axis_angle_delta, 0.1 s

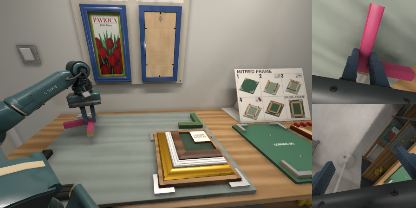R 323 -355 337, 0 0 -100, 0 100 0, 110. L 295 559 90, 0 0 -100, -87 50 0, 19. Base. Head 37 24. Camera 103 56 366, 73 56 -40, 61 -79 0

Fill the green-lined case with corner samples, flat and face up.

right position: 0.0 0.0 0.0
left position: 2.0 -4.3 0.1; rotation: 0.00 0.00 1.00 18.5; gripper: 0.9
base: 0.0 0.0 0.0
head: -0.1 0.0
